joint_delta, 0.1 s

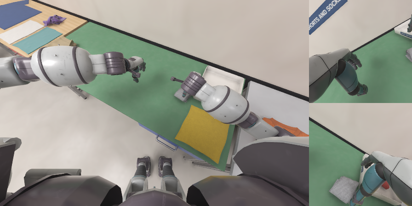R joints 30 45 -44 131 1 -104 81, 530 -234 934, 11 -8 -99, 82 -55 14, 119, tips 21 -14 152, 30 128 154, 6 130 155. L joints 83 54 -95 127 28 -60 70, 585 96 992, 13 -5 -99, -93 34 -14, 70, tips 21 -12 153, 30 -103 154, 6 -103 154. Torso joints 554. Base. Head 0 63. Camera 110 0 1514, 45 0 -89, 0 -100 0

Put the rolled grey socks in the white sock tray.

R499488479479477512516500t500501500i500500500m500500500 L500500500500500501500501t500500500i500500500m500500500 B500500500
